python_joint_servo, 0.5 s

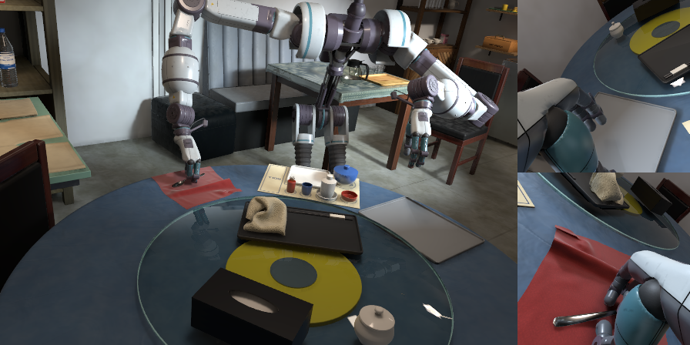R joints 17 103 -53 101 53 8 35, 424 -670 3, -1 0 -100, 98 19 -1, 13, tips 24 35 133, 26 81 135, 9 55 93. L joints 70 45 -55 128 37 -87 54, 622 99 206, 1 -1 -100, -98 20 -1, 77, tips 21 -9 153, 30 -106 155, 6 -106 155. Torso joints 484. Base. Camera 1977 -734 794, -88 19 -43, 16 98 9
right.servo_j([0.298, 1.792, -0.929, 1.768, 0.932, 0.136, 0.609])
right.gripper.move(0.013)
right.move_thumb(0.024, 0.035, 0.133)
right.move_index(0.026, 0.081, 0.135)
right.move_middle(0.009, 0.055, 0.093)
left.servo_j([1.217, 0.791, -0.962, 2.233, 0.638, -1.513, 0.946])
left.gripper.move(0.077)
left.move_thumb(0.021, -0.009, 0.153)
left.move_index(0.030, -0.106, 0.155)
left.move_middle(0.006, -0.106, 0.155)
torso.move(0.484)
base.move(0.000, 0.000, 0.000)

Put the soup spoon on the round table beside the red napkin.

right.servo_j([0.603, 1.781, -1.199, 1.844, 1.085, 0.072, 0.401])
right.gripper.move(0.012)
left.gripper.move(0.078)
left.move_thumb(0.022, -0.008, 0.153)
left.move_middle(0.006, -0.107, 0.155)
